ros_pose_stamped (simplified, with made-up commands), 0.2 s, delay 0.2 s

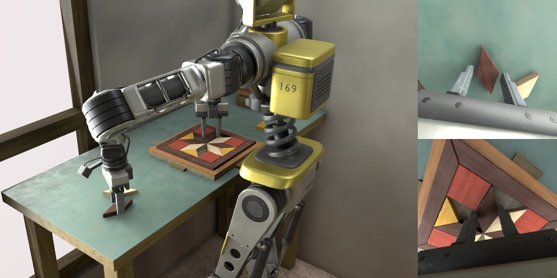R 303 -142 45, 0 0 -100, -77 -64 0, 38. L 301 339 23, 0 0 -100, 84 -54 0, 52. Base. Camera -510 1144 782, 48 -75 -45, -84 -54 1
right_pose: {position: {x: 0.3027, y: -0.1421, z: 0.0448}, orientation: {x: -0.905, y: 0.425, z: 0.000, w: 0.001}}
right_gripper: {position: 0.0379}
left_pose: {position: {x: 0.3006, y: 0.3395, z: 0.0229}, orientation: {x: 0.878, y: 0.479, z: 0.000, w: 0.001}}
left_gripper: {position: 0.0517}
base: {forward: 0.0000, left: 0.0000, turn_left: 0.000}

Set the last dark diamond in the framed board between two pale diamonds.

right_pose: {position: {x: 0.3027, y: -0.1421, z: 0.0460}, orientation: {x: -0.905, y: 0.425, z: 0.000, w: 0.001}}
right_gripper: {position: 0.0529}
left_pose: {position: {x: 0.3004, y: 0.3391, z: 0.0249}, orientation: {x: 0.878, y: 0.479, z: 0.000, w: 0.001}}
left_gripper: {position: 0.0003}
base: {forward: -0.0002, left: 0.0000, turn_left: 0.000}
